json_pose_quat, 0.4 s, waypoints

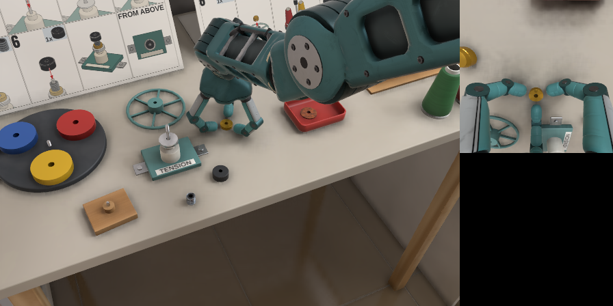R 596 35 1, 0 0 -100, -87 49 0, 36, tips 0 -26 136, 23 13 136, -23 13 136. Camera -4 287 648, 61 -27 -74, -38 -92 1
{"arm": {"position": [0.596, 0.035, 0.001], "rotation": [0.000, -0.507, 0.862, 0.000], "gripper": 0.036, "thumb": [0.000, -0.026, 0.136], "index": [0.023, 0.013, 0.136], "middle": [-0.023, 0.013, 0.136]}}

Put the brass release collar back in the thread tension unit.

{"arm": {"position": [0.597, 0.035, 0.001], "rotation": [0.001, -0.507, 0.862, 0.000], "gripper": 0.026, "thumb": [0.000, -0.020, 0.136], "index": [0.019, 0.011, 0.136], "middle": [-0.019, 0.011, 0.136]}}
